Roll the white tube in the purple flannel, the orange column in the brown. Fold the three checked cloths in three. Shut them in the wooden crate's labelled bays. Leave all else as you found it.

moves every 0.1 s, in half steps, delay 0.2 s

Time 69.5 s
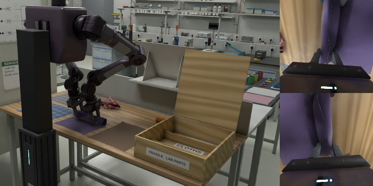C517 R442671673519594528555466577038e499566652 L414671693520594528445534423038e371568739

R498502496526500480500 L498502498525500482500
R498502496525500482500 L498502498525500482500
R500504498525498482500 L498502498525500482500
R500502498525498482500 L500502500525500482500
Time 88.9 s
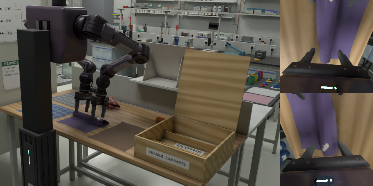C517 R444668674490598485557518580078e504563648 L415668694490598486443482420076e370563742

R498516498502500500497 L498516498
R500510498 L498508498
L498502498
L498500498
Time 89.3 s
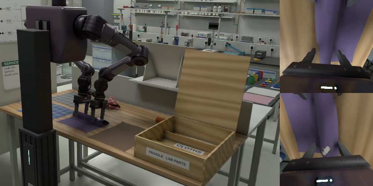C517 R443673674492599489558514581072e503566647 L415672694491599489443486419072e370566741

R496498498500498500497 L498500498500500498497
hold
R500500500500500500497 L500498500500500500497
L500498500
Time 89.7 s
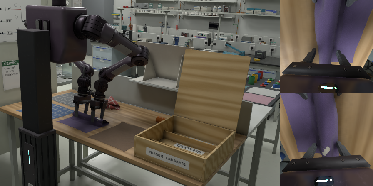C517 R443673674492599489557514581069e503566647 L415673694492599489443486419069e370566741

R500498498500500500497 L500498498500500500497
hold
R498498498500500500497 L498500498500500500497
hold
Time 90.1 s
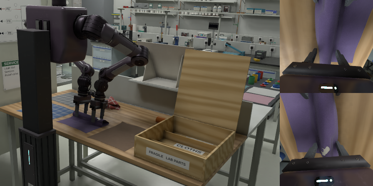C517 R443673674491599489557514581063e503566647 L415673694492599489443486419063e370566741

R498500498500500500497 L498500500500500500497
hold
R498500500500500498497 L500498498500500500497
hold
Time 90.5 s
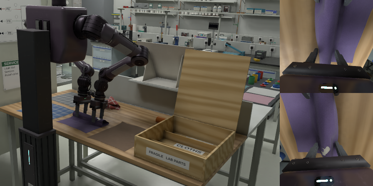C517 R443673673491599489557514581057e503566647 L415673694492599489443486419057e370566741

R498498498500500500497 L498498498500500500497
hold
R500498498500500500497 L498500500500500500497
hold
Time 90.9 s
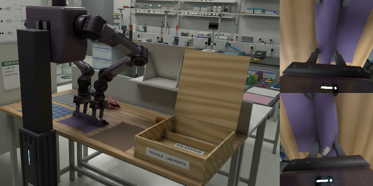C517 R443673674492599489557514581051e502566647 L415673694492599489443486419051e370566741

R500500500500500500497 L500500498500500500497
hold
R498498498500500500497 L498498498500500500497
hold
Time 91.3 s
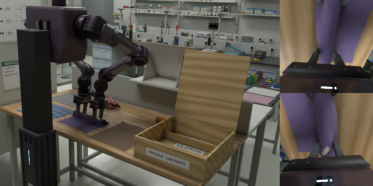C517 R443673674492599488557514581045e502566647 L415673694492599489443486419045e370566741

R498500498500500500497 L498498498500500500497
hold
hold
L500500500
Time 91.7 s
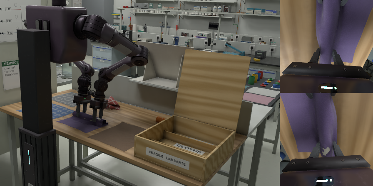C517 R443673674492599488557514581042e502566647 L415673694491599488443486419041e370566741

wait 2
R498498498504500498500 L500498498504500498500
R498498498506500496500 L498498498506500494500
R498498498511500493500 L498498498511500493500
R498496498515500491500 L498496498515500491500e502496502
R498496496517500487500 L498496496517500487500
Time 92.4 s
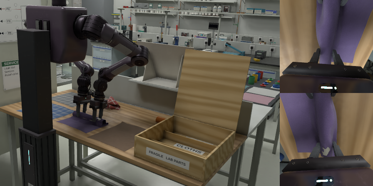C517 R443673674493599491557511581041e503566647 L415672694493599491442489419041e369566741

R498496496519500485500e500500504 L498494496521500486497
R496494498521500486500 L496494498521500484500
R498494498523500484500 L498496498521500484500
R498496498523500484500 L498496498523500484500
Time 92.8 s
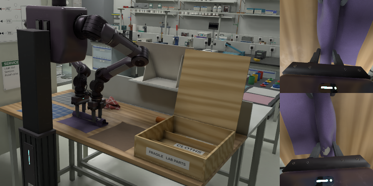C517 R443672673502600503558496581041e503566646 L414672693502600504442505419040e369566741

R498498496521500486500 L498496496523500484500
R496498496521500486500 L498498496521500486500e515506491
R496498496521498484500 L498498498521500486500
R498498498523498484500 L498498498521500484500
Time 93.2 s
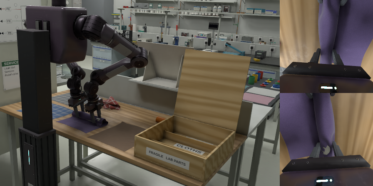C517 R443671673514597520556475579041e501568646 L414671693515597521444526421040e369569739

R498498498523500486500 L498498498521500484500
R498498498521500486500 L498498498523500484500
R498498498521500484500 L498498496523500484500
R498500496521500484497 L498498496521500484500
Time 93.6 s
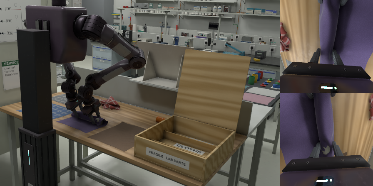C517 R443671673525589537552455573041e498570649 L414671693526590536448544427040e374570737

R498500498521500486500 L498498496521500486500
R498500498519500487500 L498498498519500487500
R496498498517500489500 L498498498517500489500
R498498498511500491500 L498498498513500491500
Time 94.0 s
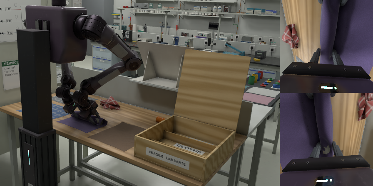C517 R442671672536578551546438564040e491574653 L414671693536578550454562436041e380574732

R498500498506500494497 L498498498506500494500
hold
hold
hold
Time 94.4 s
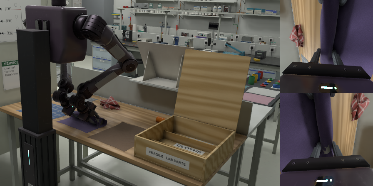C517 R442671672541571558541429558038e486577655 L414671693541571557459570442039e383576728

hold
hold
R500500498
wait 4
R500498500
R500498500500500500490
R500498500500500500490
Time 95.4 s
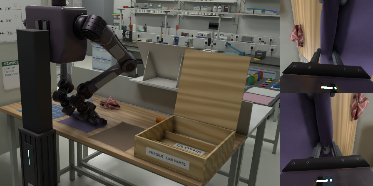C517 R442671672541571558541429558038e486577655 L414671693541571557459570442039e383576728

R500500498500500500510
R500500498
L500500498502500500497
hold
